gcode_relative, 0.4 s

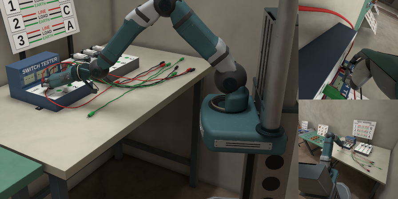R 754 -90 83, 69 -65 -31, 69 73 0, 1, tips 18 35 106, 19 57 108, 6 45 63. Base. Camera 203 1272 667, 10 -90 -43, -99 -11 -1

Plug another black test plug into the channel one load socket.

G91 G1 X-0.1 Y0.6 Z-0.5 A0.0 B0.0 C0.0 S0.2
M100 (thumb) 1.3 7.2 -6.0
M100 (index) 1.7 -6.1 -5.0
